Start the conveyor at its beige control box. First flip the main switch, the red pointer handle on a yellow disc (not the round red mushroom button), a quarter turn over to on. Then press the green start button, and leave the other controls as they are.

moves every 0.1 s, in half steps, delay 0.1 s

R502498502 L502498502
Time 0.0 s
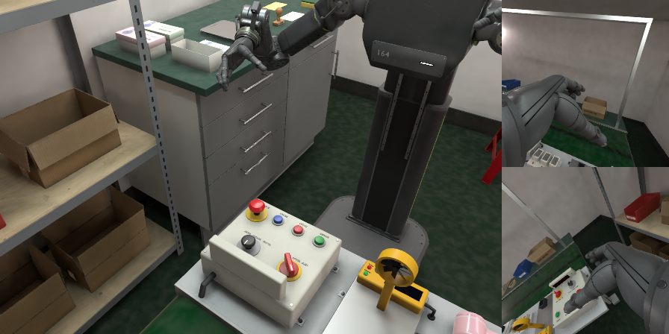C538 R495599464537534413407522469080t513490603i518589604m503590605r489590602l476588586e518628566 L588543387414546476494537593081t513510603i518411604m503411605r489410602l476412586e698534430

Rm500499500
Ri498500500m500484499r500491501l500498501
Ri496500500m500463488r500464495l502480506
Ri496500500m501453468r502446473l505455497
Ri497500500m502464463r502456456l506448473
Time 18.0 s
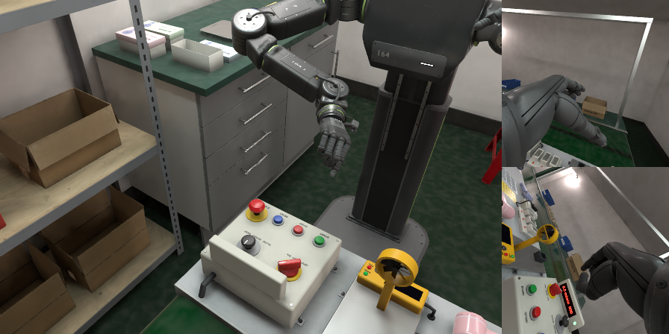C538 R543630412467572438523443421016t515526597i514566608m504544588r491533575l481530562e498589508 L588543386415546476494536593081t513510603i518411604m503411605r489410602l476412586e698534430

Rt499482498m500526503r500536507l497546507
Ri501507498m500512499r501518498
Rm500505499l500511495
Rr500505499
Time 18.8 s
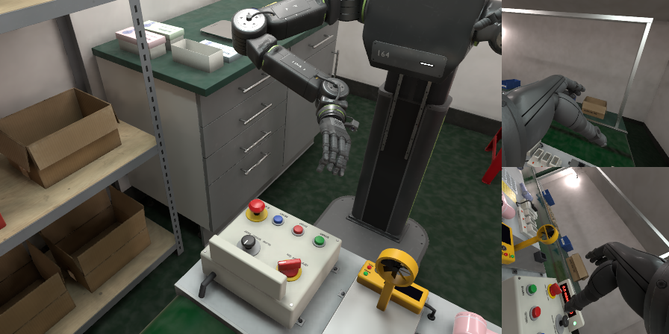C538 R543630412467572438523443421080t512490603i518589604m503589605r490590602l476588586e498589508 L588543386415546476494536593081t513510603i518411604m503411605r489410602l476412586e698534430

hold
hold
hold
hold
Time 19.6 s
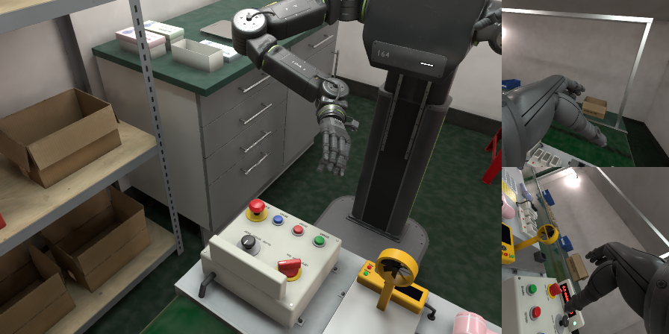C538 R543630412467572438523443421080t512490603i518589604m503589605r490590602l476588586e498589508 L588543386415546476494536593081t513510603i518411604m503411605r489410602l476412586e698534430

hold
hold
hold
hold
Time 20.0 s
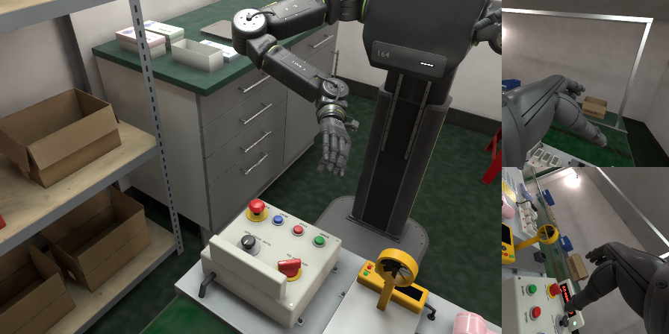C538 R543630412467572438523443421080t512490603i518589604m503589605r490590602l476588586e498589508 L588543386415546476494536593081t513510603i518411604m503411605r489410602l476412586e698534430

hold
hold
hold
hold
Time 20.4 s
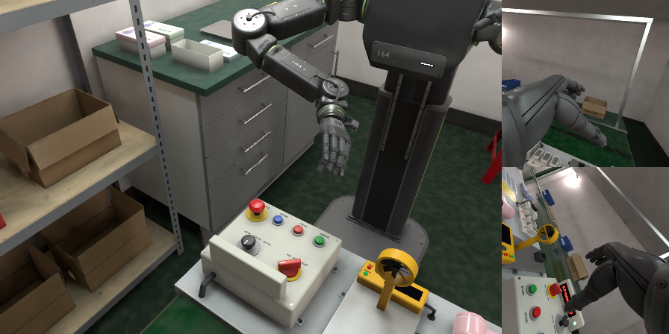C538 R543630412467572438523443421080t512490603i518589604m503589605r490590602l476588586e498589508 L588543386415546476494536593081t513510603i518411604m503411605r489410602l476412586e698534430

hold
hold
hold
hold
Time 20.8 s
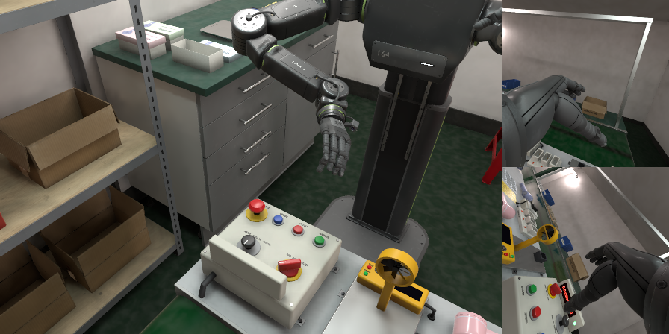C538 R543630412467572438523443421080t512490603i518589604m503589605r490590602l476588586e498589508 L588543386415546476494536593081t513510603i518411604m503411605r489410602l476412586e698534430

done
